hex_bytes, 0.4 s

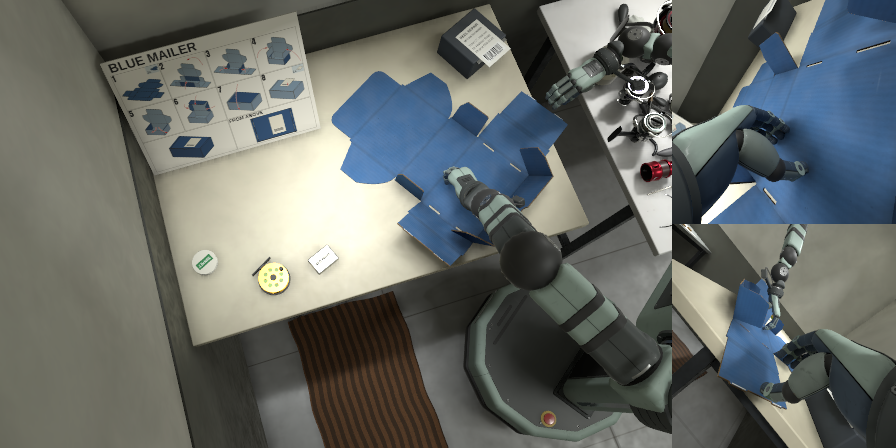R 532 1235 669, -46 84 -28, -72 -54 -43, 41, tips 13 12 104, 18 65 105, 4 66 105, -10 67 102. L 287 1277 460, 0 100 1, 29 1 -96, 46, tips 12 -9 104, 17 -68 105, 3 -66 105, -10 -68 102. Base. Camera 1291, -1 96 28, 100 1 0

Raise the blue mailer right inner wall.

7FA7B08737D17F57FA91480080C8008007E98008007EF8008007DC8008008008008008008009DC800800800800800800800800800800800800800800800
